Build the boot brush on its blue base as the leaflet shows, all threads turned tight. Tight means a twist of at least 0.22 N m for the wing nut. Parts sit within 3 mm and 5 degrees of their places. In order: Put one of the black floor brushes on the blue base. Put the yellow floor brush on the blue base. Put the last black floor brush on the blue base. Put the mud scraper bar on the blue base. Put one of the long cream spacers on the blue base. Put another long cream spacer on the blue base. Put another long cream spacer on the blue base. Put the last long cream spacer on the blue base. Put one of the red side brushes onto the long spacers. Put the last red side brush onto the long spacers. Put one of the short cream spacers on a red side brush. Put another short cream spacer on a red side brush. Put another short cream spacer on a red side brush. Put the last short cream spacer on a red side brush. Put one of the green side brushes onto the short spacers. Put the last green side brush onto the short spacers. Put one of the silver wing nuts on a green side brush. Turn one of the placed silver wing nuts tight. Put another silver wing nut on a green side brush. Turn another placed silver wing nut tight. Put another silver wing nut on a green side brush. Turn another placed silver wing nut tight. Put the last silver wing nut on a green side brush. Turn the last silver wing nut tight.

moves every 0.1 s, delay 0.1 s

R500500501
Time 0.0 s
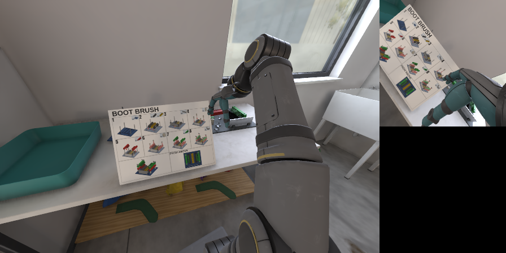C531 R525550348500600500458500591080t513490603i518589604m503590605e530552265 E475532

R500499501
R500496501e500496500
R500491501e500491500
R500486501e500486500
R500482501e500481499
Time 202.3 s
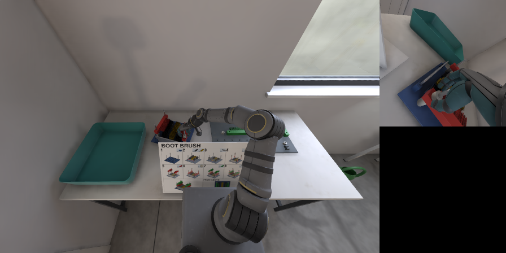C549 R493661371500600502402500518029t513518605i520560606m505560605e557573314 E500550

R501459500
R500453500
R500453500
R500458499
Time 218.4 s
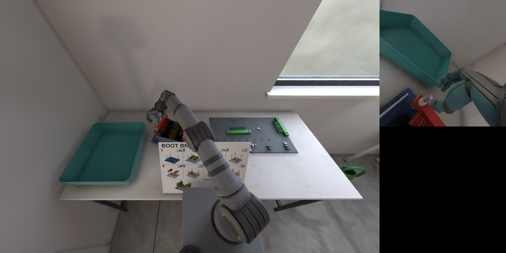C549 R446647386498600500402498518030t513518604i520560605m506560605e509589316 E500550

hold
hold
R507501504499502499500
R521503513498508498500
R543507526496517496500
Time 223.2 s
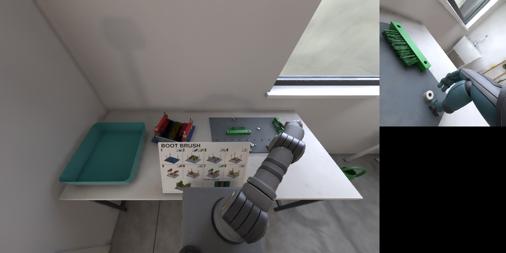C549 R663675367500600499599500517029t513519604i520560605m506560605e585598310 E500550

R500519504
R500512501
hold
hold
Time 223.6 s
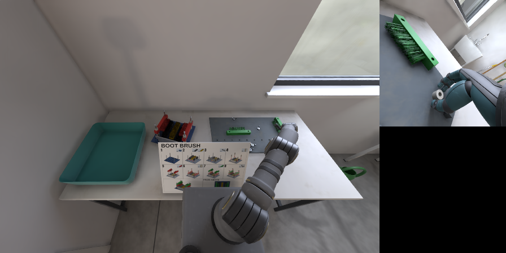C549 R662682369500600500599500516029t513519604i520560605m506560605e585605311 E500550

hold
Rt500503500i500497500m500498500
Rt500505500i500495500m500496500
Rt500505500i499495500m500496500
Rt500505500i499495500m500496500
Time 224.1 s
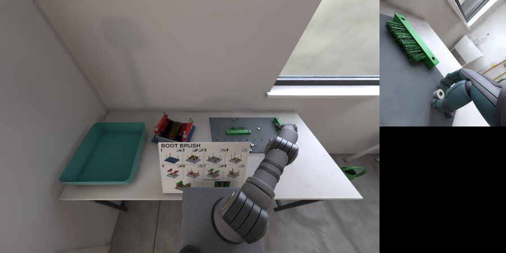C549 R662682369500600500599500516024t513521605i521558605m506558605e585605311 E500550

Rt500504500i500495500m500496500
Rt500504500i500495500m500496500
Rt500504500i500495500m500495500
Rt500501500i500499500m499500500
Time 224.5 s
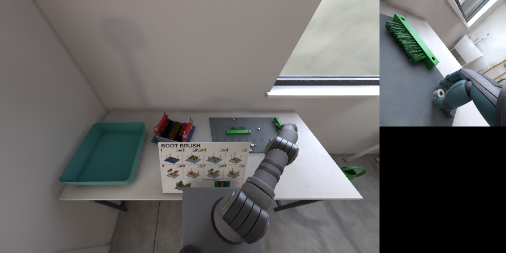C549 R662682369500600500599500516015t513525605i520552606m506554605e585605311 E500550

Rt500506498i499498499m499499499
Rt501510497i499497498m500497498
Rt501509497
Ri500495499m500496499
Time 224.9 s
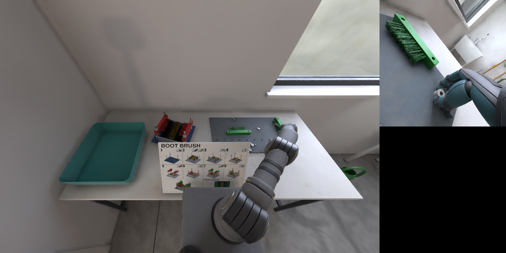C549 R662682369500600500599500516013t513527604i520552605m505553605e585605311 E500550

hold
Ri499495499
hold
hold
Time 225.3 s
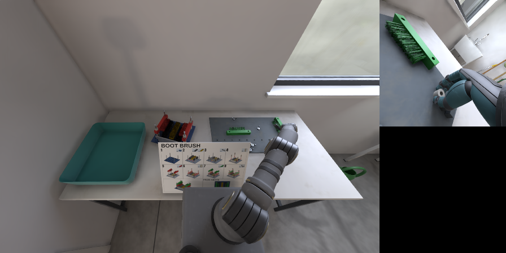C549 R662682369500600500599500516012t513527604i520551606m505553605e585605311 E500550

R500489501
R498478501500499500500
R489470503500498500500
R477469506500496500500
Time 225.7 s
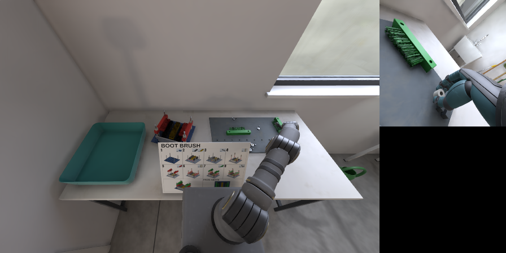C549 R662677369500600500599500517012t513527604i520551606m505553605e585602311 E500550

R462471511500493500500
R450475515500491500500e475456500
R441478518499489501500
R438479519499489501500
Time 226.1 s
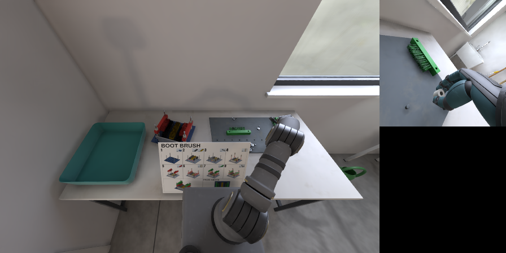C549 R648667374501600501597499526012t513527604i520551606m505553605e578586311 E500550

R437479519499489500500
R437479518500489500500
R437479518500489500500
R438479518500488501500
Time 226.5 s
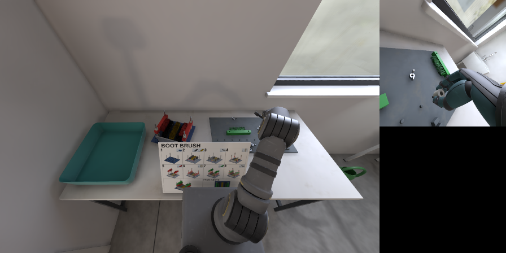C549 R624659380501600500592499540012t513527604i520551606m505553605e566574311 E500550

R438479519500488501500
R438479518499489501500
R437479518499489500500
R438479518500489500500
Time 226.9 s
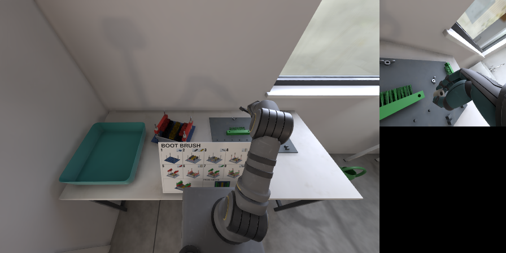C549 R601651387500600500585500553012t513527604i520551606m505553605e555566308 E500550

R443481517500490500500t500507498m500496498e486490493
R452483515500491501500e490493495
R470489509e494496497
hold
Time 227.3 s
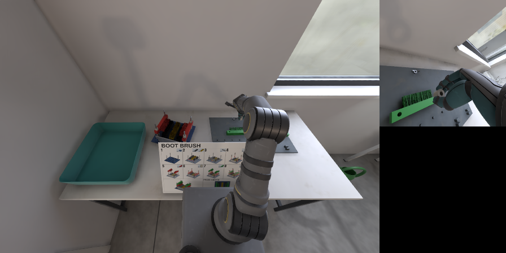C549 R581645393500600500578500563012t513527604i520551606m505553605e549562306 E500550

hold
hold
hold
hold
R501500500
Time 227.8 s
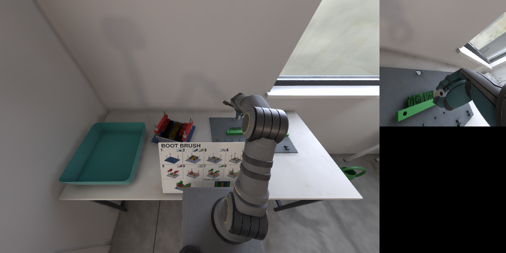C549 R579644394500600500577500564012t513527604i520551606m505553605e548562306 E500550

R502501500
hold
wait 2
B500501500
B500508500
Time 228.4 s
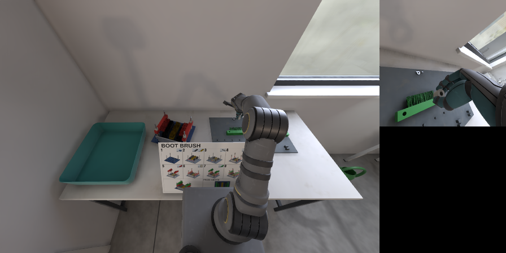C549 R579644394500600500577500564012t513527604i520551606m505553605e548562306 E500550

R500499500 B500522500
B500537500
B500549500
B500556499
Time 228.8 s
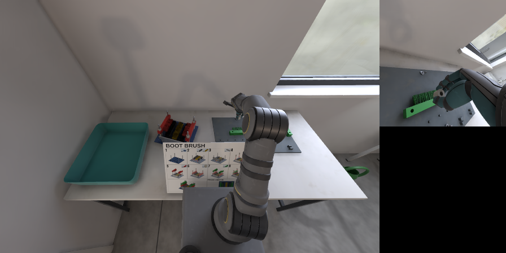C549 R579645394499600500577500564012t513527604i520551606m505553605e547562306 E500550

B500557499
B500553500
B500544500
B500532500
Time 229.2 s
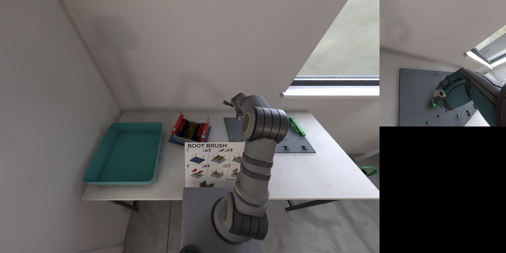C549 R580644394500600500577500564012t513527604i520551606m505553605e549562306 E500550

B500517500
hold
hold
R501500500500499500500
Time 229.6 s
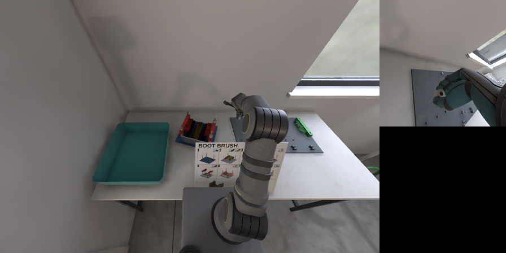C549 R580644394500600500577500564012t513527604i520551606m505553605e549562306 E500550

hold
hold
hold
R498500501
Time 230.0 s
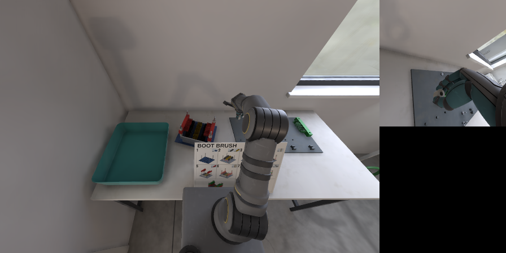C549 R579644394500600500577500564012t513527604i520551606m505553605e548562306 E500550

R483500505500497500500
R465500510500494500500
R449499515500491500500
R441499518500489500500
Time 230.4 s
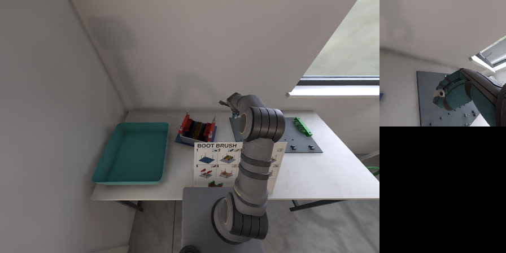C549 R569644397500600500572500569012t513527604i520551606m505553605e545562307 E500550

R438499519500488500500
R438500519500488500500
R438500518500489500500
R437500518500489500500
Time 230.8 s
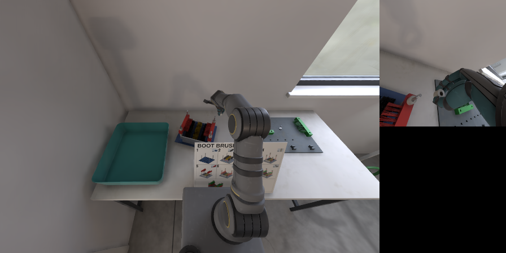C549 R548644403500600500563500578012t513527604i520551606m505553605e540564309 E500550

R437499518500489501500
R437500519500488501500
R438500519500488500500
R438500518500489500500
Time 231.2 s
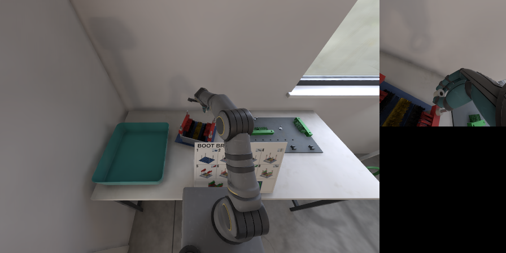C549 R522644411500600500549500587012t513527604i520551606m505553605e532572315 E500550

R440499518501489500500
R444500517501490501500
R454506514500491501500
R467511510500494501500
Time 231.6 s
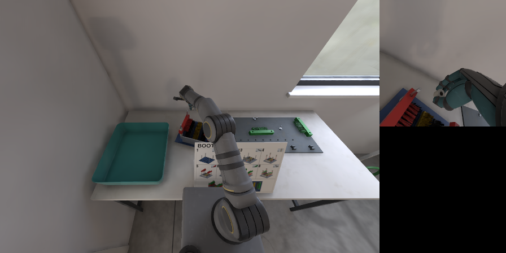C549 R503644417500600500538500592012t513527604i520551606m505553605e525581319 E500550

R482509505501496500500
R493504502
hold
hold
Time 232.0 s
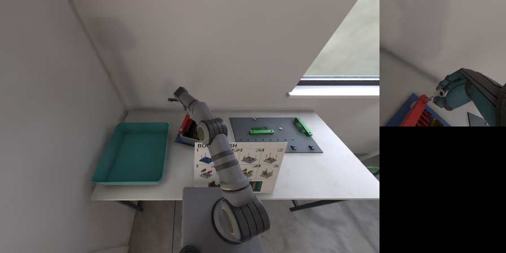C549 R496647418500600500534500594012t513527604i520551606m505553605e521589322 E500550

hold
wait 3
R502500500501500499500
R503501499
R502502499501500499500
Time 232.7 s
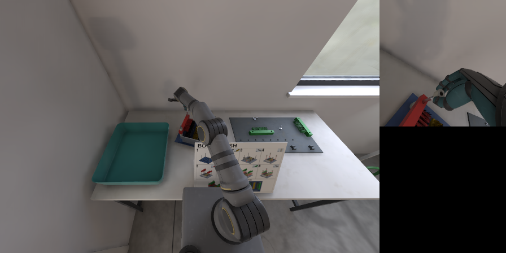C549 R496648419501600501534499594012t513527604i520551606m505553605e521588321 E500550

R501504500
R501505500
R501506500
R501505500
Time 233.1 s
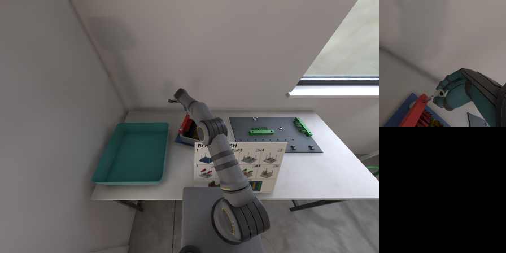C549 R497649418501600502534498594012t513527604i520551606m505553605e521588321 E500550

R501505500
hold
hold
hold
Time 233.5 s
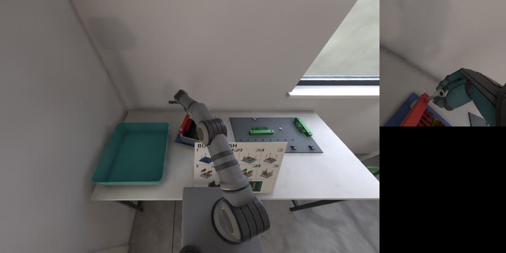C549 R497651418502600502534498594012t513527604i520551606m505553605e521589322 E500550

R500514500
R500528500
R501535500
R501531500e500514504
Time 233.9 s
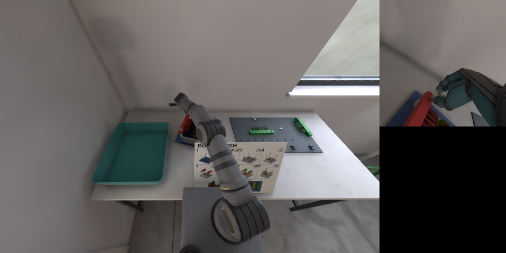C549 R496658419502600501534498594013t513527604i520551606m505553605e520591322 E500550

R501519499e501509503
Re502504502
hold
hold
